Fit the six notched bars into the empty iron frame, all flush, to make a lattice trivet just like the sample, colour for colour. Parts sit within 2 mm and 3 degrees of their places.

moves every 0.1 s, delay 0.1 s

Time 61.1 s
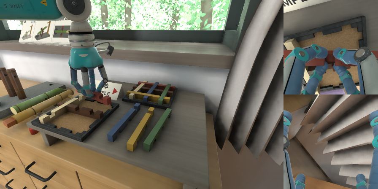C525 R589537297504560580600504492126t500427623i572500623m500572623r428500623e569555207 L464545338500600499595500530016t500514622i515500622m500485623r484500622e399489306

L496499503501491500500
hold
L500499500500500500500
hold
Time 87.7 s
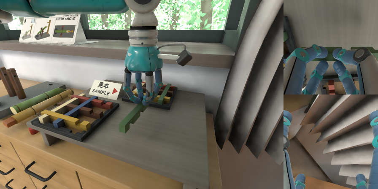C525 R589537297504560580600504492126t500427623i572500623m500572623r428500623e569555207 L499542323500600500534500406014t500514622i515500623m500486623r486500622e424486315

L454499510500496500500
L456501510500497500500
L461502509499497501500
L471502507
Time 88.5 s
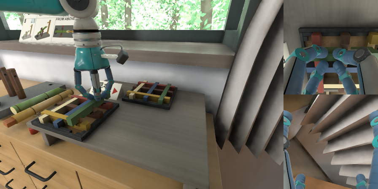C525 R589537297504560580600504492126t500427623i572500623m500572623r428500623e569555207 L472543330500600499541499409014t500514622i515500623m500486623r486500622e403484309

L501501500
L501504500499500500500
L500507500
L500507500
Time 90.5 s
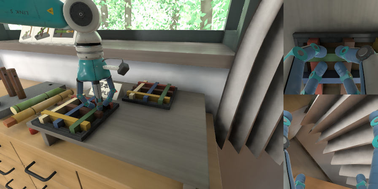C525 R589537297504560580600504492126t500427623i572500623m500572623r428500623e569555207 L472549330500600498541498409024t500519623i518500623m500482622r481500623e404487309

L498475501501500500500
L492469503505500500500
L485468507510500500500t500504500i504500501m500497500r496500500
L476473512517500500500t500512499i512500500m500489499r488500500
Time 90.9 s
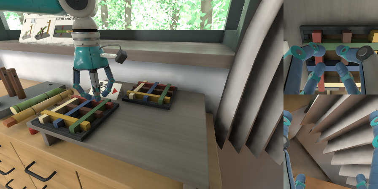C525 R589537297504560580600504492126t500427623i572500623m500572623r428500623e569555207 L470539331500600504541503409026t500519624i520500623m500480624r481500623e400480308

L469479515522500500500t500520499i520500500m500481499r480500500
L465481517523500500500t500518500i519500500m500481500r481500500
L464480518524500500500t500512500
L465481517524500500500
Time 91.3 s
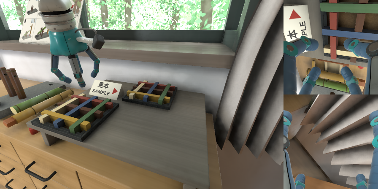C525 R589537297504560580600504492126t500427623i572500623m500572623r428500623e569555207 L456530339500593536541533415062t500539623i537500623m500463623r463500623e385473298

L465481517524500500500
L466482518524500500500
L469483516522500500500
L476487512516500500500
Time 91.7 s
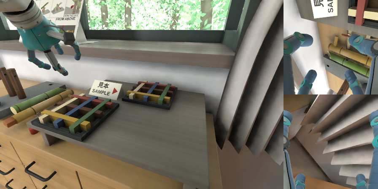C525 R589537297504560580600504492126t500427623i572500623m500572623r428500623e569555207 L441522348500575567541561432070t500542623i541500623m500459623r459500623e374467286

L485491507510500500500
L493495503505500500500
L498498501502500500500
hold
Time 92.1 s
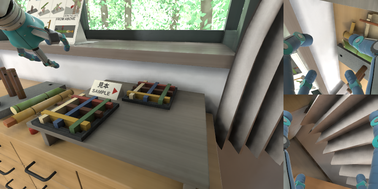C525 R589537297504560580600504492126t500427623i572500623m500572623r428500623e569555207 L435519351500565576541570441070t500542623i542500623m500459623r459500623e371466282

hold
hold
hold
L500499499
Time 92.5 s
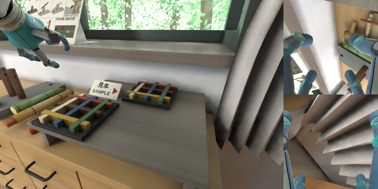C525 R589537297504560580600504492126t500427623i572500623m500572623r428500623e569555207 L435519351500565576541570441070t500542623i542500623m500459623r459500623e371466282

hold
hold
hold
hold
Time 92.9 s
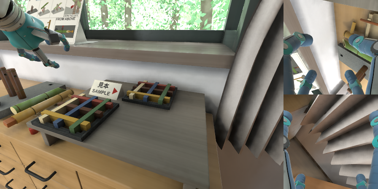C525 R589537297504560580600504492126t500427623i572500623m500572623r428500623e569555207 L435519351500565576541570441070t500542623i542500623m500459623r459500623e371466282

hold
hold
hold
hold
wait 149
done
